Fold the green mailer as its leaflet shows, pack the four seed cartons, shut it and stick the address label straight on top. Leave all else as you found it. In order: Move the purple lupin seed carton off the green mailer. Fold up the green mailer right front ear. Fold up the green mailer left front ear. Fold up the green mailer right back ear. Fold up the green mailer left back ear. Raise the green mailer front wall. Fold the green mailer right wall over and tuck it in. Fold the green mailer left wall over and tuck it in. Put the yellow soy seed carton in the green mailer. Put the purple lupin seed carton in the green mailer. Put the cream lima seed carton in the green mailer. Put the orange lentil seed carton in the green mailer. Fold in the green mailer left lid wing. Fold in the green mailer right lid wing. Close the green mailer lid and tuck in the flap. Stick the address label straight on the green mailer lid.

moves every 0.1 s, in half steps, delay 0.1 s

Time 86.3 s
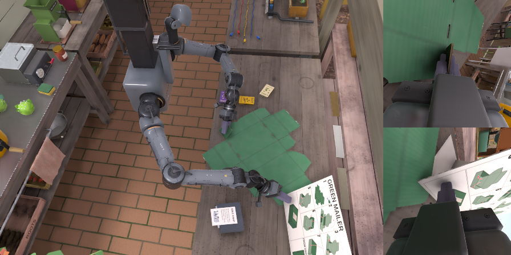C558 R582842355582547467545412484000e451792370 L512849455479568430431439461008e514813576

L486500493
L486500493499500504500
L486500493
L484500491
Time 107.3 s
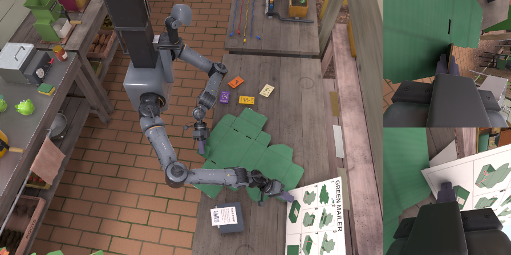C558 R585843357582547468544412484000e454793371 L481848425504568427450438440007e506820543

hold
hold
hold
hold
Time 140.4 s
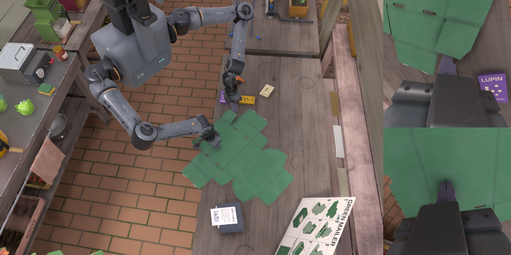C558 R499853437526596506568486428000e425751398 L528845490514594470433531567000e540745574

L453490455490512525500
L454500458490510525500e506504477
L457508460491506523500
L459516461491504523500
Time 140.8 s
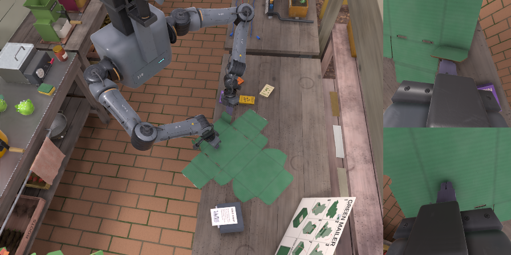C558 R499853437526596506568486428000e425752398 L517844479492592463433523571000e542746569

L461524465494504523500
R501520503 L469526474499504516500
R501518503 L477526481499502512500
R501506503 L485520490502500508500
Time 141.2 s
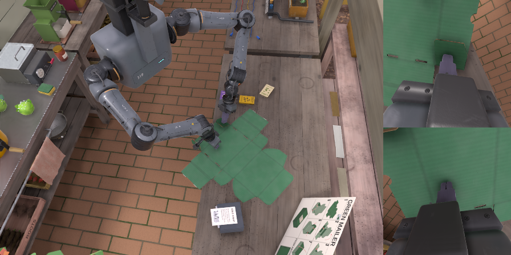C558 R499853437526596506568486428000e425752398 L511849473480590461433517572000e542750564

R499492502 L494512498504500505500
R498472492500500500500 L499498504508500503500
R497460476499500502500 L509484511512500504500
R495466448497502505500 L526468523519500504500
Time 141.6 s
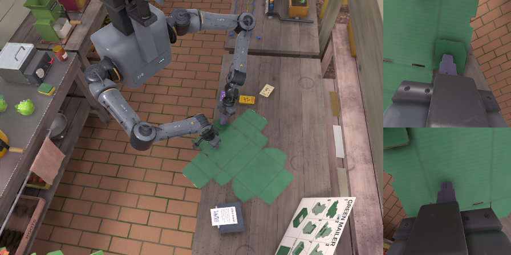C558 R499849436526596506568487428000e424750397 L510850473477591465432511573000e543751561

R491476425495502507500e485470483 L540460533523498502500
R488484409494500508500e487470484 L553462539522498493500
R486492400493500510500e487476486 L566470538521500488500
R486494398493502510500e492480490 L580480529519500486500
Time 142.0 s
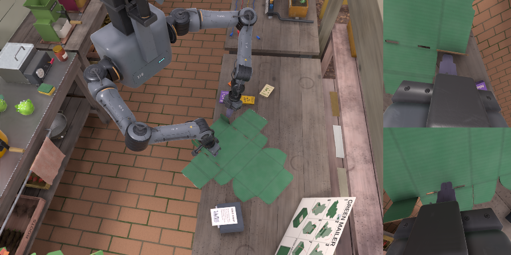C558 R497844418520598502568487428000e421744394 L520842480479596479431501573000e544745561

R484492397492502511500 L592488511516500484500
R485492395492502511500 L596494491513500485500e507484459
R486494398493502510500 L596500477510500485500e507484449
R489494407492502509500 L592502462507500486500
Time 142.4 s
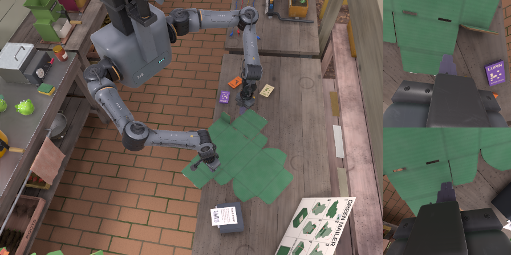C558 R493842392511599496568489428000e420739392 L543840480491599491431501573000e545739553

R489496422493502507500 L585504447504500488500
R492496448497500505500 L579504438501500488500
R494498469498500503500 L577506432500500486500
L571506433499500487500
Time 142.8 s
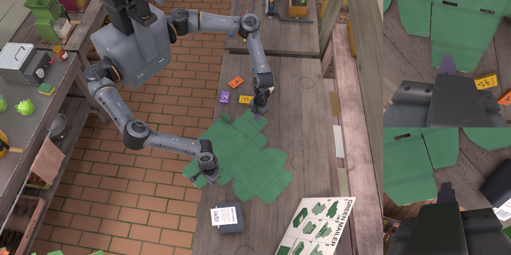C558 R491841380507599493568490428000e421738392 L559840469499600492432505573000e545740542

L565506438500500490500
L549506454500500490500
L532504468
R500502500 L515502486
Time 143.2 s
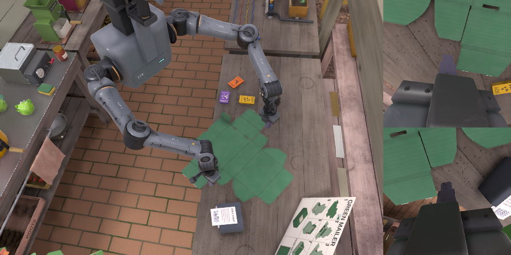C558 R491841379507599492568490428000e421738393 L571841457506600492432510573000e542741526

Le499494494
hold
hold
R503510499502496504500 L498510499503502499500
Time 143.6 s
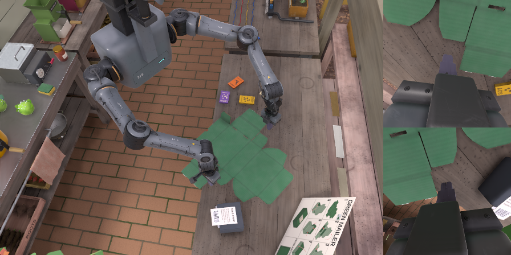C558 R491841379507599492568490428000e421739393 L572841456506599492432510573000e542741523

R506524502504490505500 L497522498505506503500
R511536505507484507500 L495536497508510506500
R511540505508482510500 L494544498510512507500
R511538505505486506500 L493540495508512506500
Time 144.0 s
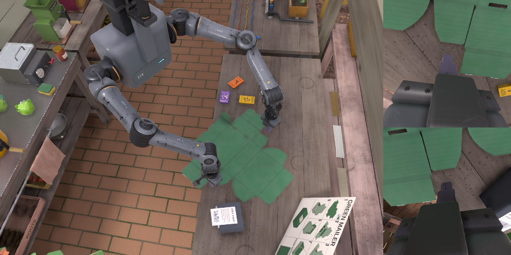C558 R493848380502600498576497435000e429744400 L572848455502600498437503578000e538745515

R509534504505490503500 L495532497505508503500
R507524505 L492524494
R509514508 L492516494
R509508508 L492508490
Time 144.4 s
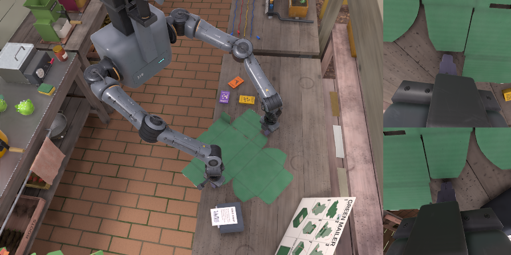C558 R495853381500600500579500439000e433749406 L570854455501600500440500580000e535749510

R511502508 L489502488
R510500510 L491500489
R508502510 L491502492
R508502510496498495500 L491502492495500497500
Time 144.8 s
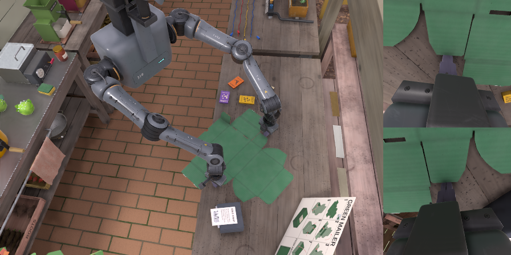C558 R496854382499600499579500438000e435750408 L569854453501600500440500580000e534750508

R508500510492500490500 L491500492487500494500
R508500510488502482500 L491500492481500489500
R508496510484502474500 L491498492475498483500
R508496510483504471500 L490498490472494481500
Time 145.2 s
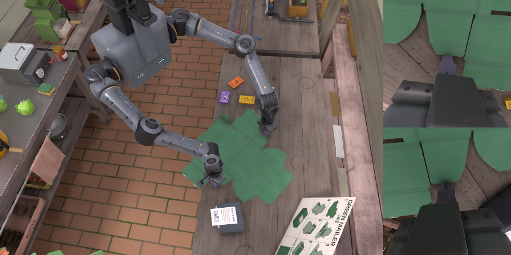C558 R496854382508599490577488438000e430748402 L569854453510599492439512579000e538748517

R508496513484508474500 L490496490473492483500
R508494513486514478500 L489496492479486488500
R507494515493518483500e484500489 L487494494485482494500
R506490512501518488500e490494493 L489490492488482499500
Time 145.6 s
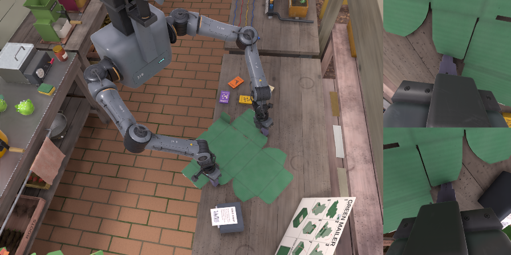C558 R496853382521595476568468434000e420747393 L569853454524595478435532569000e542749531

R508484513506512492500 L490484490489488505500
R513474514510500490500 L487476486490500510500
R517466517514490487500 L483468483490510515500
R526466525518486488500 L474466475490514518500e505480511
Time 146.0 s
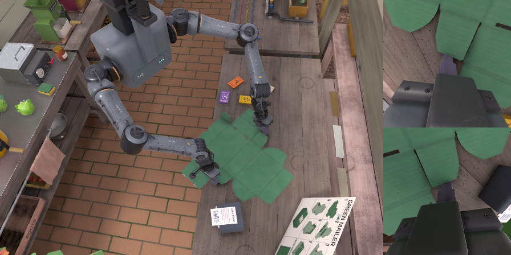C558 R496849383525594477562466429000e417745391 L568849453522594474430534563000e543748535

R535472534521484490500 L468470466491516520500e502484497
R546480546525486488500 L458482456488516524500e499496487
R544490545524490490500 L456492458490510525500
R542502544524492490500 L455502456490508525500
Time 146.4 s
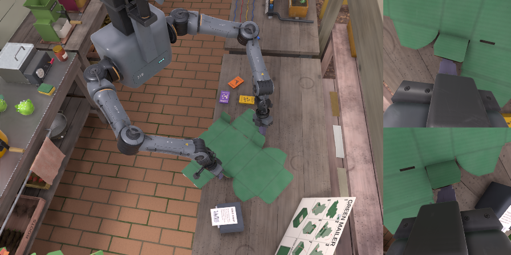C558 R504844390534594495567472431000e414743389 L561844446505594466432528568000e544745535

R545512541524494490500 L458512456491506523500
R540520540523494492500 L460520460492504521500
R535524537519496494500 L463524465494504520500
R527526528514498497500 L472528473497504515500
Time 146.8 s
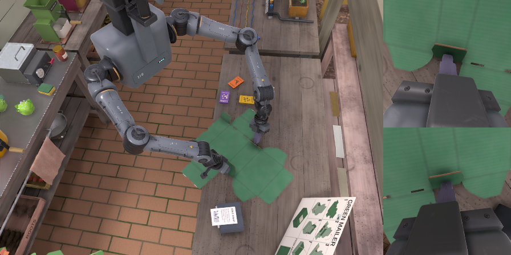C558 R513847399539591513569480430000e418748392 L552847437487591461431520569000e542749529

R521524519512498501500 L480526479500502510500
R512518511 L489518488503500507500
R505508503503500502500 L495508497502500504500
R497492498502500504500 L502492504504500501500
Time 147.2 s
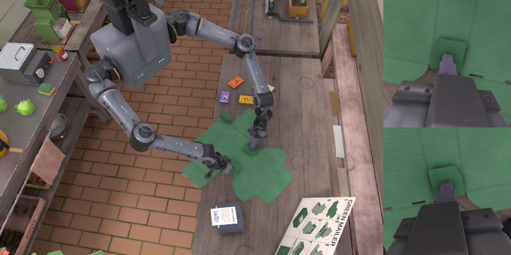C558 R517851403539590519569485429000e423753398 L549851433480590461431515570000e539754523

R486476488498502506500 L513478514508498498500
R470464469494502513500 L529462528512498494500
R459456461490502518540e491450482 L538456543515498489500
R447460468489502516540e479452474 L531458553515498489500
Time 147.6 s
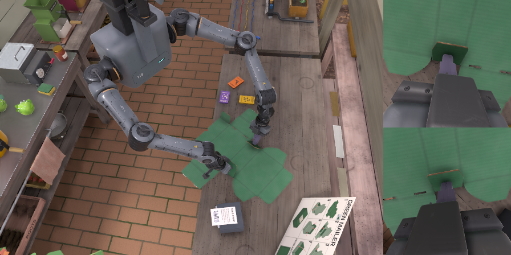C558 R512845398532593517570489429000e423749396 L553845437483593467430512571000e540750523

R433468480488502514540e462458467 L515468562514498490500
R423476512490502510540e450470463 L481476562510498492500
R425480541494502508540e450478467 L450484555
R440486565495500507540e468484480 L431494530501500498500e507492539
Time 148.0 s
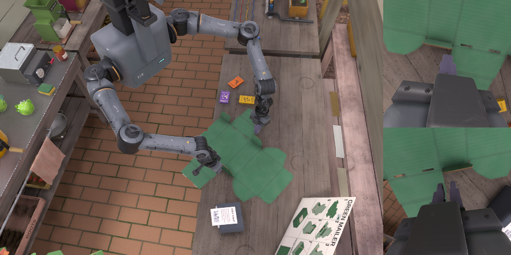C558 R497838398524597509569489429022e415740389 L552838450490596475430511571000e544743532

R462488579497500505540e490490493 L425502499e501498503
R491492586498500503540e518500510 L433508460
R515498594499500504540e543506525 L445512435
R529504595499500504540e560508537 L460512431
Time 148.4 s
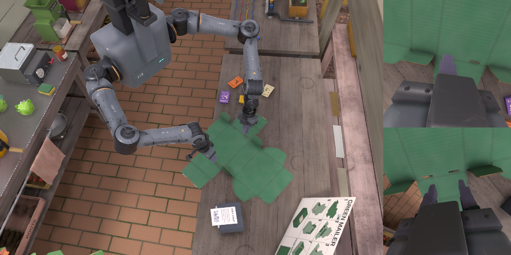C558 R491836416521598506570490429056e412738387 L537839447491597476430511571000e544742534

R530506594498500503530 L476508444
R508510593498500503500 L487504466
R487514593498500503500 L495502487
R468516588498500503500
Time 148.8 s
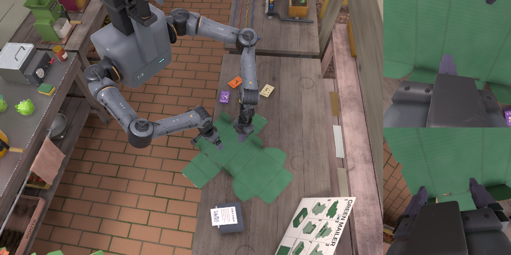C558 R495838436518598505570490429094e424740395 L532841437491597476430511571000e541745522

R464514580498500503500e525514524 L500500500
R471510560e517508517
R480508540e513508514
R489504516501500503500
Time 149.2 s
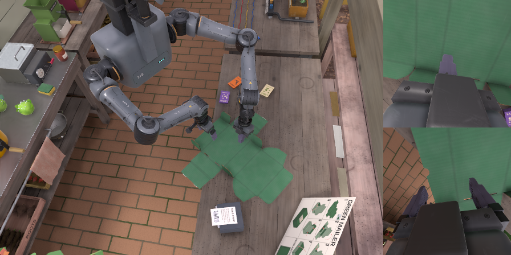C558 R488840452517599503570491429094e429744400 L532841437491597476430511571000e541745522

R498500503
R501500498500500500500
R500500500
R500504500 L500504500
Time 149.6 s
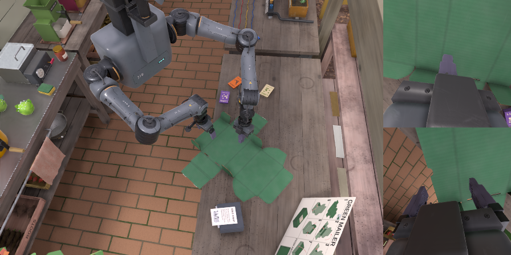C558 R487841453516599503570491429094e430744401 L532841437491597476430511571000e541745522

R500518500493500503500 L499522502
R500534500485502504500 L498540503
R501546503482502505500 L497552505
R502550501484502506500 L498552503
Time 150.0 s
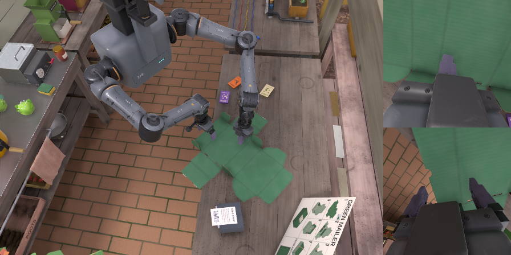C558 R487846453514599496569488429094e433746405 L532847437490597476430511571000e540748521

R505540493488502504500 L497540501
R510524490 L500526500500500500500
R511510488 L500520500
R507498490 L500520500
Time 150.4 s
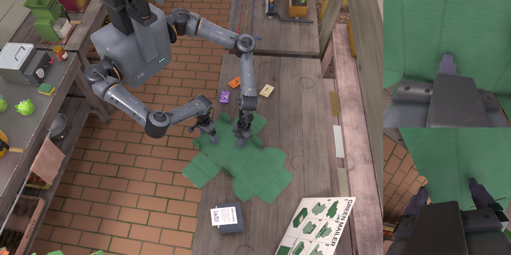C558 R489854452511599489569484429094e438750411 L532853438490597476430510571000e539752520

R507484490
R507472490
R510462490498500499500
R512458489500500500460e505468496
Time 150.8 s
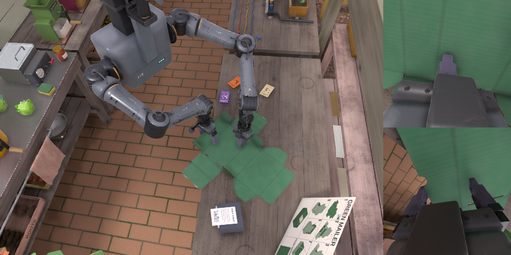C558 R490850451511599489570485430094e438749411 L532853437491597476430511570000e539752520

R515458486503502502460
R520464482507502505460
R520474482511502508460
R517484485512502511460
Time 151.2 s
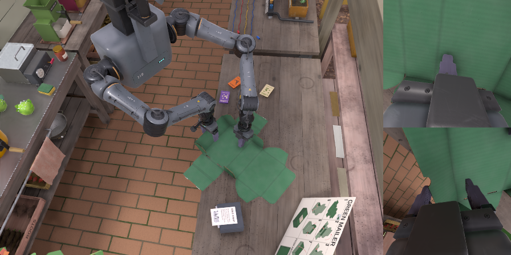C558 R493842448505600495571493430063e438743409 L533853437491596475430512570000e539752520

R511494488509502508460
R506498492507502505460
R501500496503502502466
hold
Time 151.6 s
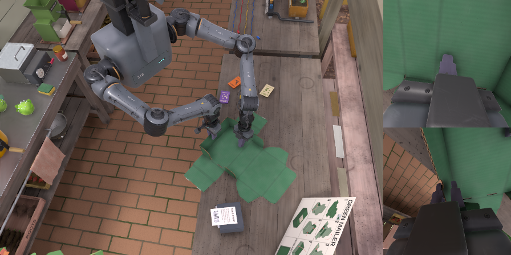C558 R494841447500600500570500429012e438743409 L533853436491596475430512570000e539752520

hold
hold
hold
hold
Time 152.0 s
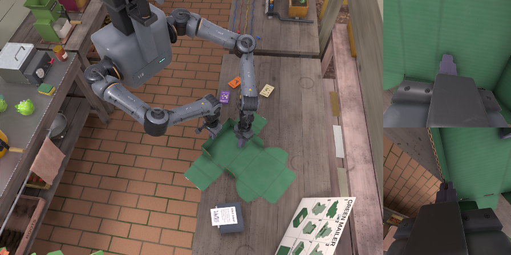C558 R495841446502600499571498430004e438743410 L533853437491596475430512571000e539752520

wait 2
R489506502
R489510502
R488514504
R488516504
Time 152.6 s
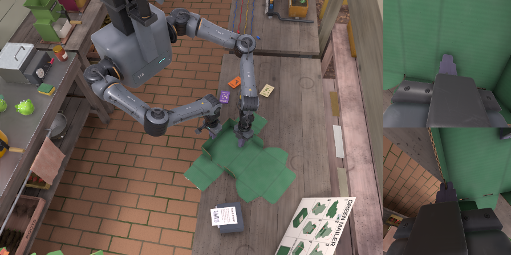C558 R496841446502600499571498430003e438743410 L533853437491596475430512571000e539752520

R488518504
hold
hold
R487518501502502504500 L491508506
R491518496502500504500 L492496504502500501540
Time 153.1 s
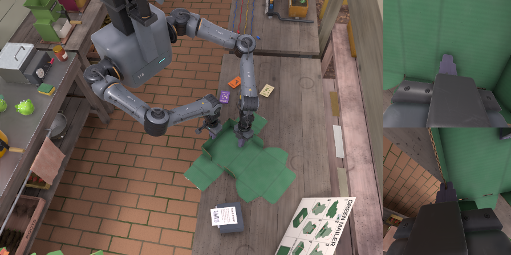C558 R496841446502600499571498430003e438743410 L533853437491597475430512571000e539752520

R493518493502500504500 L498484503502500501540
R494518488502500504500 L509476497499498497540
R495518487502500504500 L520480489499498494540
R493518485501500503500 L525492485499498494540
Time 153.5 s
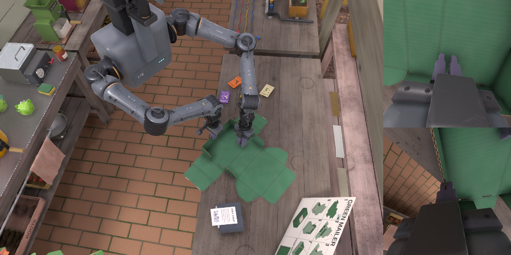C558 R496841445501600500573500431003e439742410 L534849437493597476430512570020e539750520

L526498484500498493540
L527498485500496493540
L527498485500496493528
L527498485500498493500
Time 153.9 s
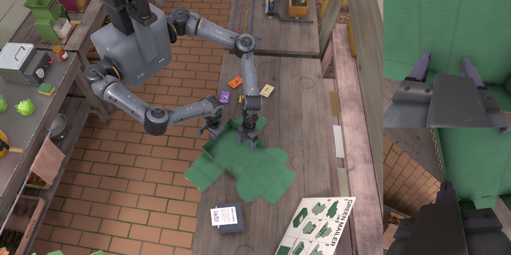C558 R497841445500600501573500432002e439742410 L541848434498597476429516569078e538749518

L526498487500498493500e496490485
L528498491500496493500
L530500502499498494500
L532502513501498496500
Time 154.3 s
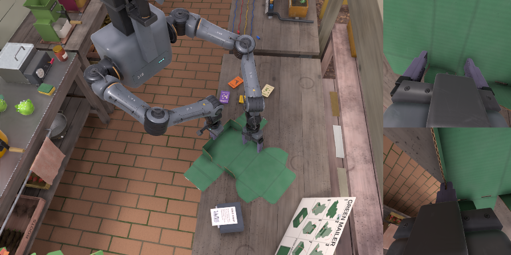C558 R497841445500600501573500432002e439742410 L548848431504597476429520567084e537748514

L531504526
L524504532
L513504534
L497504525
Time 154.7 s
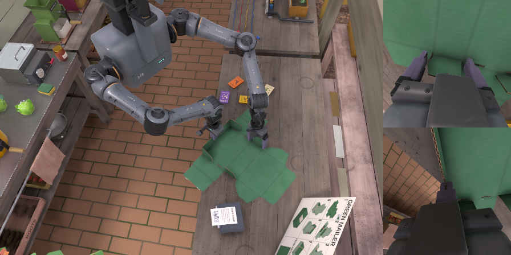C558 R497841445500600501573500432002e439742410 L555848438506597476428520567084e539748518

L489500516
L481498516502500501500
L480492515507500505500
L479486517511500508500
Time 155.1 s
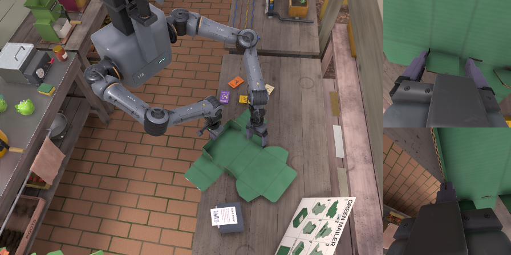C558 R496841444500600501574501432003e438743410 L554847441506597476428521566086e541747523

L476480517514500507500
L472474519516500509500
L471474521518500510500
L470476523518502510500
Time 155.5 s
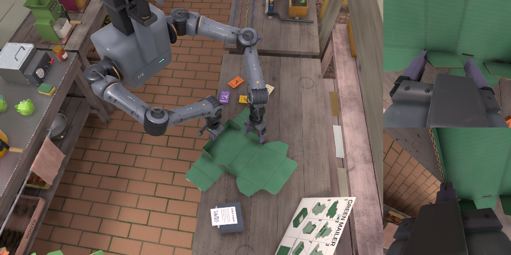C558 R496841444500600501574501433003e438742410 L550841444501599486427511567086e541744521

L466482528516502509500
L464488531514500505500e501482496
L462496534513500502500
L460502536512500501500
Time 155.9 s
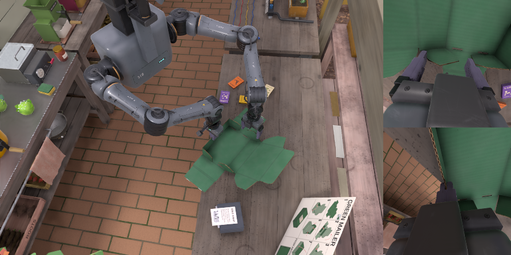C558 R496841444499600501574501433003e438742410 L545836448499600494427503568086e541739520

L458510536509500501500
L460516536509500501478
L464522531
L468526529
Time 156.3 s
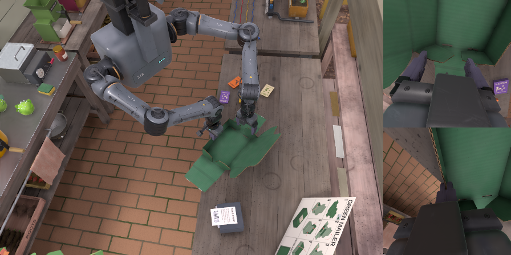C558 R496841444499600501574501433003e438742410 L539834453503600497427504568085e542738523

L471528524
L475528519
L483524510
L488522504
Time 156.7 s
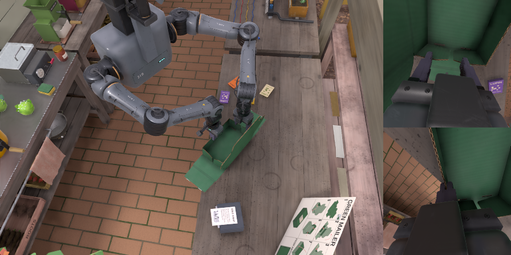C558 R496841444500600501574501433003e438742410 L535835457502600498427503568063e543739525

L487520501
L490520500
hold
hold
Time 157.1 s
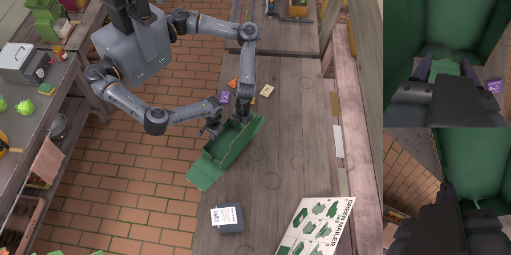C558 R496841444500600501574501433003e438742410 L534836457502600498426503568063e542739525

R496500499500500500500
hold
hold
R499500497
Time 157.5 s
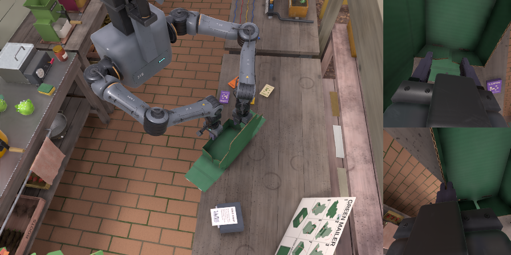C558 R496841445500600501575501434003e438742410 L534836457502600498426502568063e542739524

hold
R498500499500500500500
hold
hold
hold
R498500499500502500517
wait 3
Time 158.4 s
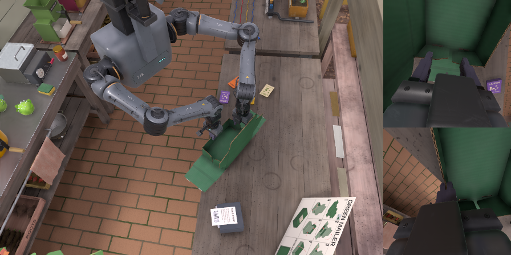C558 R496841445500600501575501434006e438742410 L534836457502600498426502568063e542739524

hold
hold
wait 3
R496500495500502500500
R494494488498506499500
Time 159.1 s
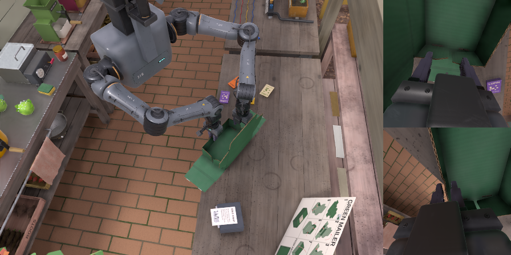C558 R496841445500600501575501434020e438742410 L534836457501600499426502568063e542739524

R490476486498508499500
R487460484500508500480
R479458471499514502500e479458474
R470466459499522502500e476458468
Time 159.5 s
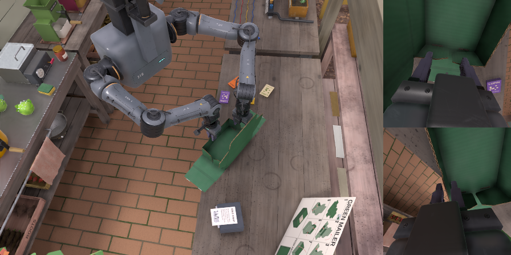C558 R494835441500600500570500429020e436740406 L534836457501600499427502568063e542739524

R466480447500528500500e462476459 L496520499503502502500
R463492440500534500500
R465494434500536500500
R468498434500536500500
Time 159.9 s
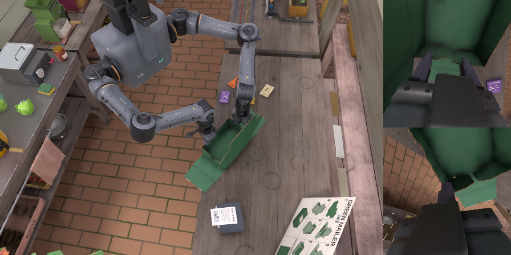C558 R486830429501600500552499415000e428734398 L534836457502600499427502568063e542739524

R470500435502536501500
R471500433502536501500
R469500432500536500500
R469502432499538502500
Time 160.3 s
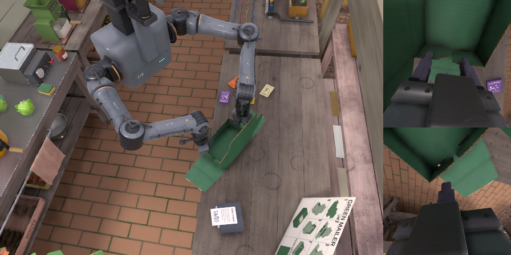C558 R479830413501600500523500403000e415735388 L534836456502600499427502568063e542739524

R471504433499538502500e460500480
R471504433500536500500e460498480
R471506433500536500500e461498483
R474510433500536500500
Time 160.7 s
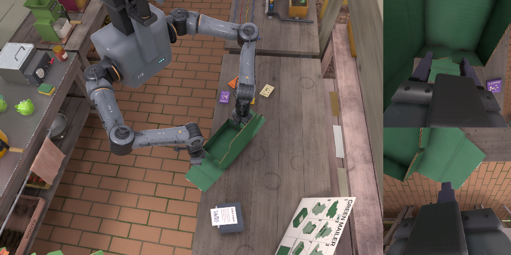C558 R474831400500600500498500400000e408735385 L534836456502600499427502568063e542739524

R475514434500536500500
R475514434500536500500 L496520502
R476516437498536499500
R478524444498536499500
